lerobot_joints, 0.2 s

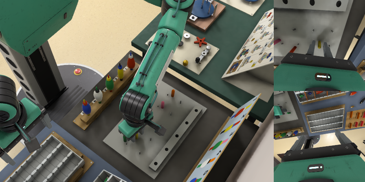R joints 113 69 -88 119 -71 106 -127, 452 -344 1063, 0 0 -100, 0 -100 0, 110. L joints 83 7 -97 84 84 -81 70, 569 -74 783, 0 0 -100, -13 -99 0, 29. Torso joints 541. Base. Camera 858 -423 1797, -33 41 -85, 79 61 -2
{"right_j1.pos": 113.3, "right_j2.pos": 68.6, "right_j3.pos": -88.5, "right_j4.pos": 119.2, "right_j5.pos": -70.9, "right_j6.pos": 105.8, "right_j7.pos": -126.6, "right_grip.pos": 100, "left_j1.pos": 83.2, "left_j2.pos": 7.0, "left_j3.pos": -97.2, "left_j4.pos": 83.7, "left_j5.pos": 83.7, "left_j6.pos": -81.4, "left_j7.pos": 69.9, "left_grip.pos": 26, "t1.pos": 541.2, "forward.pos": 0.0, "left.pos": 0.0, "turn_left.pos": 0.0}

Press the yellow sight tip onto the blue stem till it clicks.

{"right_j1.pos": 113.3, "right_j2.pos": 68.6, "right_j3.pos": -88.5, "right_j4.pos": 119.2, "right_j5.pos": -70.9, "right_j6.pos": 105.8, "right_j7.pos": -126.6, "right_grip.pos": 100, "left_j1.pos": 83.1, "left_j2.pos": 6.9, "left_j3.pos": -97.2, "left_j4.pos": 83.5, "left_j5.pos": 83.7, "left_j6.pos": -81.4, "left_j7.pos": 69.4, "left_grip.pos": 0, "t1.pos": 541.2, "forward.pos": -0.1, "left.pos": 0.0, "turn_left.pos": 0.0}
